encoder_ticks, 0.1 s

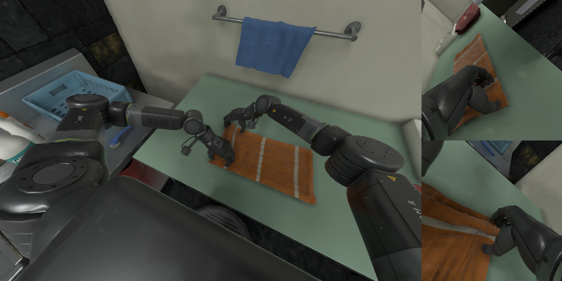R joints 76 0 -94 51 -74 46 135, 523 128 16, 0 2 -100, 9 100 2, 63, tips 15 8 124, 21 87 125, 4 86 125, -13 85 122, -28 87 109. L joints 62 57 -87 118 85 -44 -34, 328 122 17, 0 -3 -100, -5 100 -3, 50, tips 15 -16 124, 21 -81 125, 4 -81 125, -13 -81 122, -28 -83 109. Torso joints 298. Base. Head 26 54. Camera 74 33 576, 49 25 -83, 43 -90 -2
2909,2050,978,2633,1205,2574,3583,63,15,8,124,21,87,125,4,86,125,-13,85,122,-28,87,109,2748,2696,1058,3395,3017,1548,1662,50,15,-16,124,21,-81,125,4,-81,125,-13,-81,122,-28,-83,109,298,0,0,2048,2341,2667

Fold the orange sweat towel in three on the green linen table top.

2906,2043,979,2623,1206,2574,3579,77,15,-1,124,20,94,125,4,94,125,-13,90,122,-28,91,108,2745,2699,1057,3393,3018,1550,1657,60,15,-9,125,21,-84,125,4,-83,126,-13,-81,122,-28,-83,109,298,0,0,2048,2341,2667
